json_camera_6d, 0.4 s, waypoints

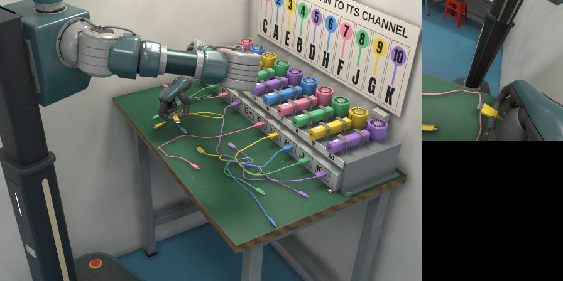R -111 -61 1595, 9 92 38, -95 19 -24, 3, tips 18 34 106, 18 59 107, 7 45 63, -10 43 56, -22 42 51. Base. Camera 892, 0 -83 -55
{"arm": {"position": [-0.111, -0.061, 1.595], "rotation": [0.293, 0.344, -0.892, -0.952, 0.194, -0.238], "gripper": 0.003, "thumb": [0.018, 0.034, 0.106], "index": [0.018, 0.059, 0.107], "middle": [0.007, 0.045, 0.063], "ring": [-0.010, 0.043, 0.056], "little": [-0.022, 0.042, 0.051]}, "base": [0.000, 0.000, 0.000]}

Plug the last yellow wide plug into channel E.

{"arm": {"position": [-0.076, -0.064, 1.590], "rotation": [0.693, 0.211, -0.689, -0.701, 0.419, -0.577], "gripper": 0.000, "thumb": [0.020, 0.053, 0.095], "index": [0.022, 0.042, 0.096], "middle": [0.007, 0.045, 0.063], "ring": [-0.011, 0.043, 0.056], "little": [-0.021, 0.041, 0.051]}, "base": [0.000, 0.000, 0.000]}
